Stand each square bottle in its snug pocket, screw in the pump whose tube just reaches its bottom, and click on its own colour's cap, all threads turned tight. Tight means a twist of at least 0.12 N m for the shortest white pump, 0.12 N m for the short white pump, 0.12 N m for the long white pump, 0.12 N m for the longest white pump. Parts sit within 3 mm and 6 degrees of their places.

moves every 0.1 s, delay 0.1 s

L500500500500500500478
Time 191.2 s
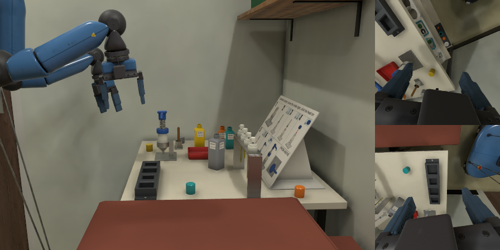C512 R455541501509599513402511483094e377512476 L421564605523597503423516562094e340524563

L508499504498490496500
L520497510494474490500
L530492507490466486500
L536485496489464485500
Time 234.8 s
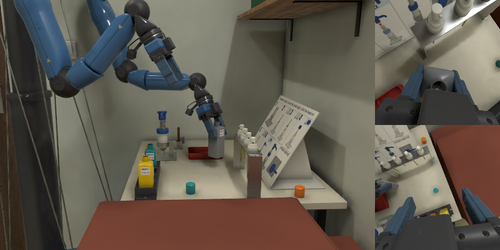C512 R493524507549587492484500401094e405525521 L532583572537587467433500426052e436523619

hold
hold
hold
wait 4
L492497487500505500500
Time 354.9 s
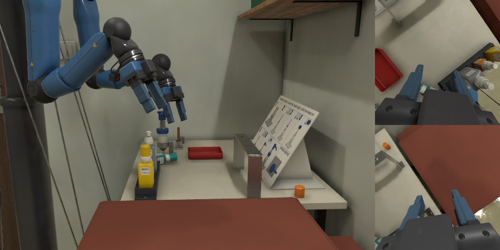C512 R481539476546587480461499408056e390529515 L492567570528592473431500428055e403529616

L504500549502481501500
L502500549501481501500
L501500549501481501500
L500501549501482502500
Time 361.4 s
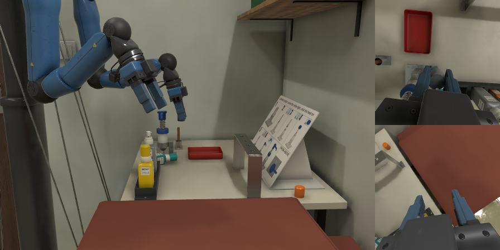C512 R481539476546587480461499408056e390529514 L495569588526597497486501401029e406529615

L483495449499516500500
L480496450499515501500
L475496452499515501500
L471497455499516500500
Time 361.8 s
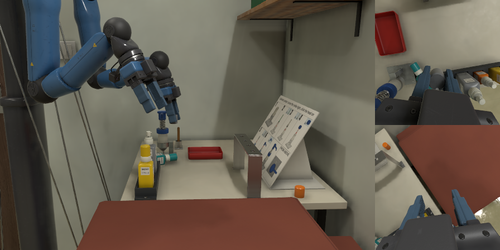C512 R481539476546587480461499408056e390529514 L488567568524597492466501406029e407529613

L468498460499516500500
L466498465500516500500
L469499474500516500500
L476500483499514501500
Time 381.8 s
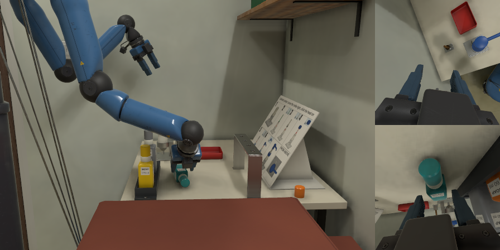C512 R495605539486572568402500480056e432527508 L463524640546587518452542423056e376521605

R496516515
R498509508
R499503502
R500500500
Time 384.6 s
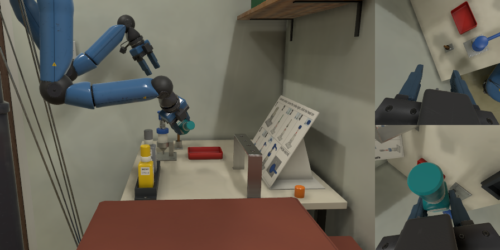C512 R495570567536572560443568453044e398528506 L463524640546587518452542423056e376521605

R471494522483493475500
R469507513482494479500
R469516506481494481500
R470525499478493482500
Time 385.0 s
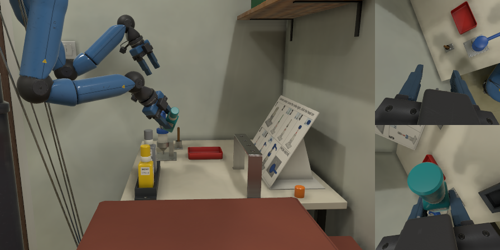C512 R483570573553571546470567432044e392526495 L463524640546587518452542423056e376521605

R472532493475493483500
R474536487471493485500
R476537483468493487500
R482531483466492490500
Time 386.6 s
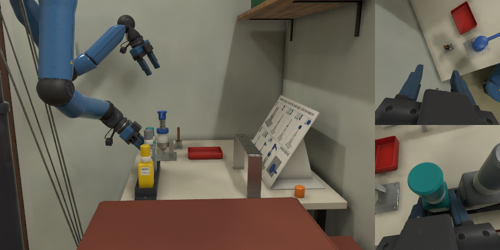C512 R466597564572569502503500400044e409527490 L463524640546587518452542423056e376521605

R500511500
R500510500
R500509500
R500509500
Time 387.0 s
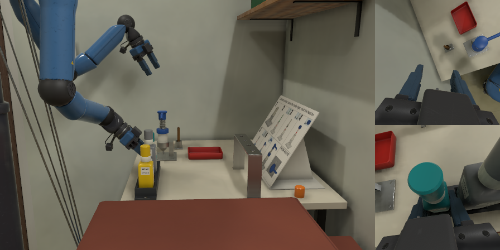C512 R466602564572569502503500400044e409527491 L463524640546587518452542423056e376521605

hold
R500502500
R500501500
hold
R500501500500500500510
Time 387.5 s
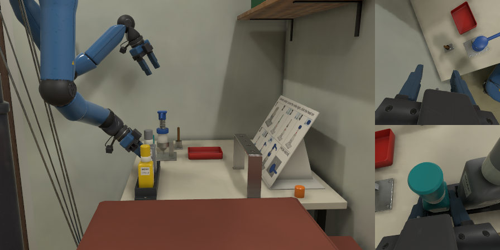C512 R466603564572569502503500400044e409527492 L463524640546587518452542423056e376521605

R500501500500500500505
hold
hold
hold
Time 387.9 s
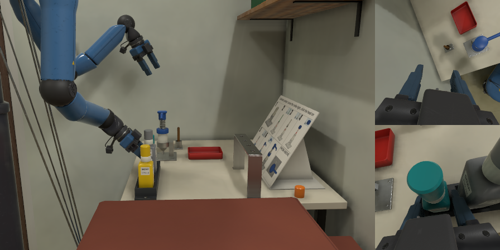C512 R466604564572569502503500400054e409528492 L463524640546587518452542423056e376521605

hold
R498498499
R489490499
R479479499
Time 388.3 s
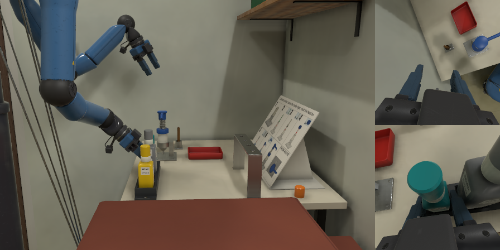C512 R465603564572569502503500400049e409527492 L463524640546587518452542423056e376521605

R474470499
R474464499
R480458500500498500500
R488452500499496501500
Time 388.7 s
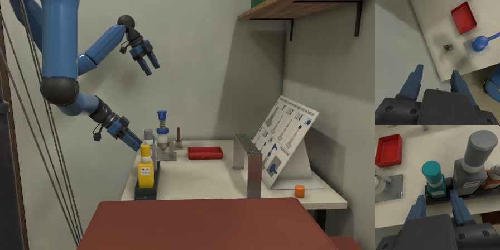C512 R454589563572569503504500400049e413526486 L463524640546587518452542423056e376521605

R494448501499496501500
R498447500500496501500
R504449498500496501500
R512451495499496501500
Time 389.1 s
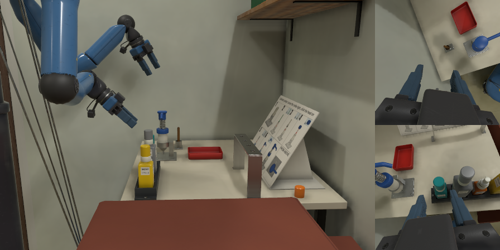C512 R452566563570571508511500401049e415524480 L463524640546587518452542423056e376521605

R523457490499496501500
R532465485500496500500
R538475482500496500500
R540484481500496500500
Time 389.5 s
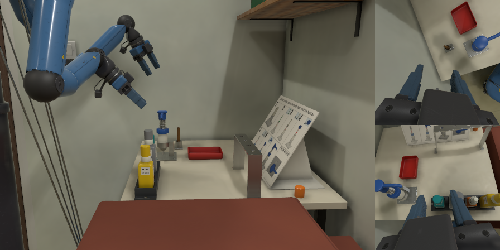C512 R463549558568572512518500402049e406522475 L463524640546587518452542423056e376521605

R540491481500496500500
R540495481500496500500
R541497481500496500500
R543498481499496500500
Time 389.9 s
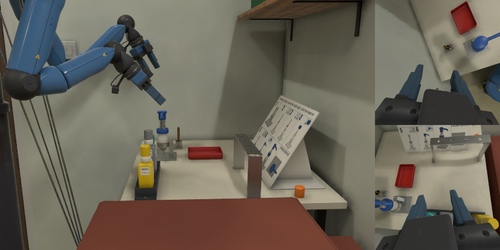C512 R480545550566573516524500403049e389522483 L463524640546587518452542423056e376521605

R545500479499496500500
R547500477500496500500
R548499476500496501500
R548499477499496501500
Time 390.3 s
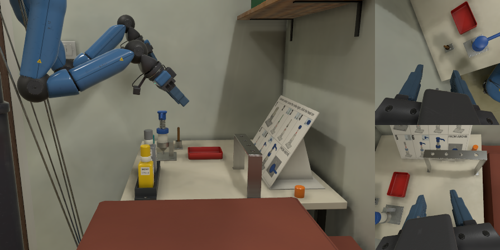C512 R503545539564574521531500405049e393527505 L463524640546587518452542423056e376521605

R547500477499496501500
R546500477499496501500
R547499477500496500500
R547499477500496501500
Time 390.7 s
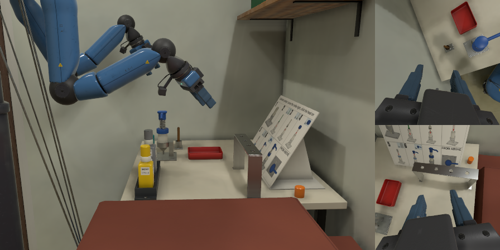C512 R522545531561575524537500407049e408529510 L463524640546587518452542423056e376521605

R546500478499495501500
R545500478499495501500
R546499477499496501500
R546499477499496501500
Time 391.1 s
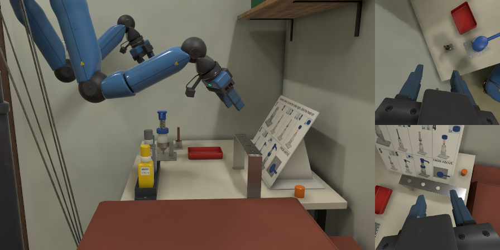C512 R545545519558576529545500411049e436526509 L463524640546587518452542423056e376521605

R546500478499496501500
R546502478499496500500
R545506478499496500500
R543514479499496501500
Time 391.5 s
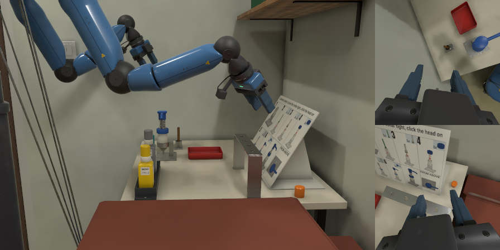C512 R566547509555577532551500414049e457518503 L463524640546587518452542423056e376521605

R540521481499496501500
R532528485499496500500
R525532488499497500500
R515524492
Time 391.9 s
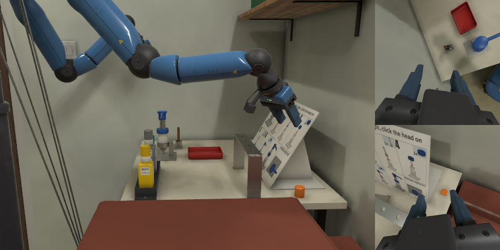C512 R580557503552578535556500417049e470508499 L463524640546587518452542423056e376521605

R504509497500500500500
R499502501
hold
hold
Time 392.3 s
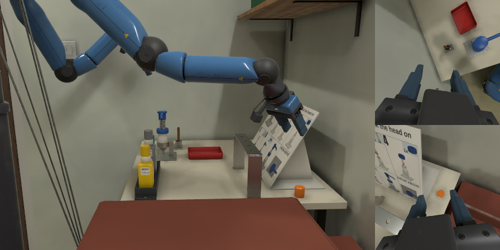C512 R583561501551578535557500418049e475503497 L463524640546587518452542423056e376521605

L500500500
R500500500 L500502500
Re500505500 L500504500e500504500
L500505500e501507500
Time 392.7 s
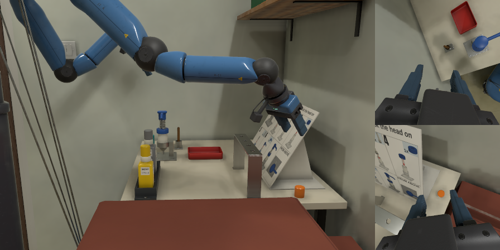C512 R583561501551578535557500418049e475503497 L463525640546587518452542423056e376521605

Re499509500 L500506500e501508500
Re500509500 L500508500e500508500
Re500511500 L499510500e500510500
R500499500e500513500 L499511500e500512500
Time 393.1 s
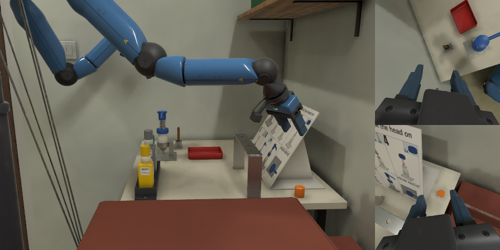C512 R583561501551578535557500418049e475507498 L463529640546587518452542423056e376525605

Re500514500 L500512500e500513500
Re500515500 L500514500e500515500
Re500516500 L500516500e500516500
Re501517500 L500517500e500517500
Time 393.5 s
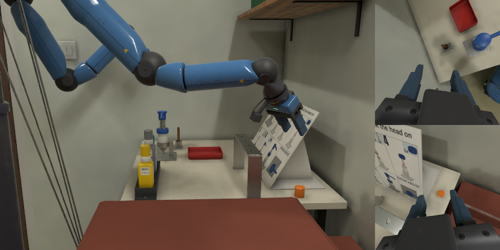C512 R583561501551578535557500418049e474514498 L463535640546587518452542423056e376531605

Re501517500 L500517500e500518500
Re502517500 L500518500e500519500
Re502517500 L500519500e500520500
Re503517499 L499520500e499520500
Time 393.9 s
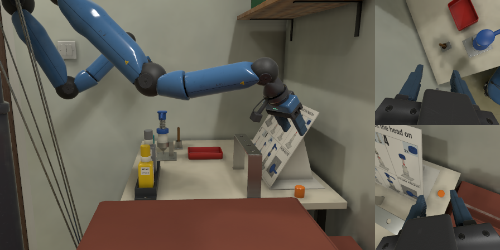C512 R583561501551578535557500418049e475523498 L463544640546587518452542423056e376541605

Re503517499 L499521500e499520499
Re503516499 L500521500e499520499
Re504515499 L500522500e499520499
R500499500e504515499 L500521500e499520499
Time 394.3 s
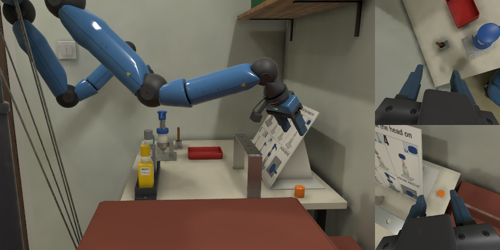C512 R583561501551578535557500418049e476531497 L463554640546587518452542423056e375550605

Re504515499 L500520500e499520500
Re504515499 L499519499e500520500
Re505515499 L499519499e500520500
Re505514499 L500519500e501520500
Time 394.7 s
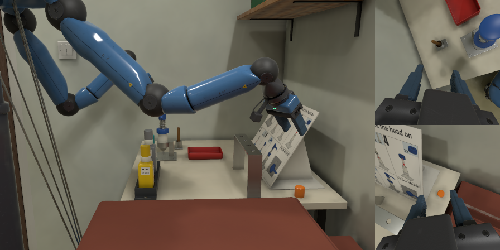C512 R583561501551578535557500418049e477536497 L463562640546587518452542423056e375556605

Re505514499 L500519500e501519500
Re505514499 L500519500e500520500
Re506513499 L500520500e500520500
Re506513499 L500519500e500520500
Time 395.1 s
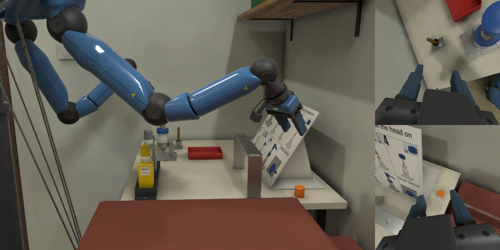C512 R583561501551578535557500418049e479543497 L463571640546587518452542423056e375565605

Re506513499 L499518500e500520500
Re506513499 L499517500e501520501
Re506512499 L500517500e502519501
Re506512499 L500515500e502518501
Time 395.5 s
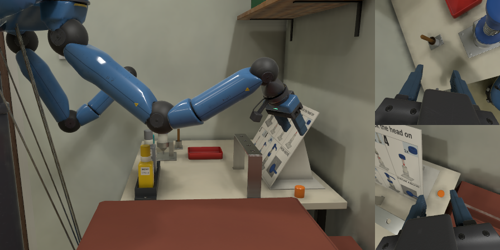C512 R583561501551578535557500418049e482550496 L463580640546587518452542423056e376576605

R500500500e506510499 L500514500e502517501
Re505508499 L500513500e501514500
Re504506499 L500511500e500511500
R499500500e503505499 L500509500e500510500
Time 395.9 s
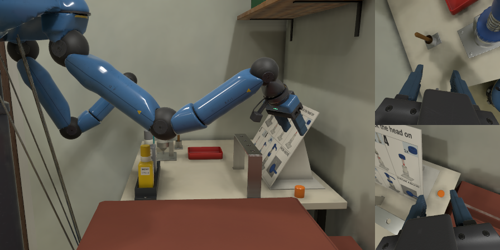C512 R583561501551578535557500418049e484554495 L463586640546587518452542423056e376583605

Re503505500 L499508500e500508500
L499507500e500507500
R500501500 L500505500e500505500
L500503500e500503500
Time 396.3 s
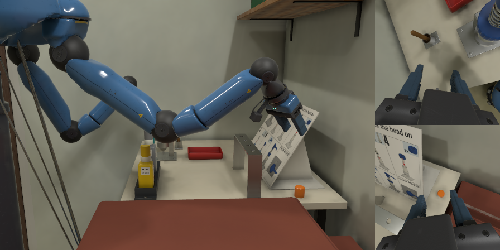C512 R583561501551578535557500418049e485556495 L463589640546587518452542423056e376586605

hold
hold
R500513500499498501500
R501527499499496501500
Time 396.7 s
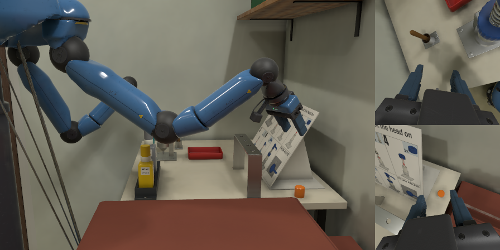C512 R583563501550579535558499418049e485557495 L463589640546587518452542423056e376586605

R502538499500496501500
R503542498500496501500
R502544498499496501500
R501544499499497500500
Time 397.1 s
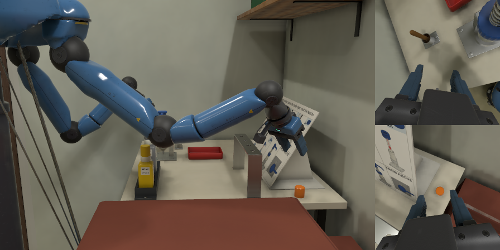C512 R584579501547580538563500422049e483559495 L463589640546587518452542423056e376586605

R502541499499497500500
R502537498499496501500
R501530499499496501500
R500521499499497500500
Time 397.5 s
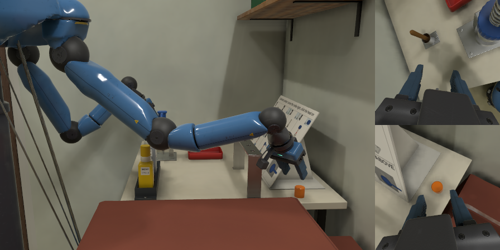C512 R585597500544581540567500426049e482561495 L463589640546587518452542423056e376586605

R500511499500498500500
hold
hold
hold
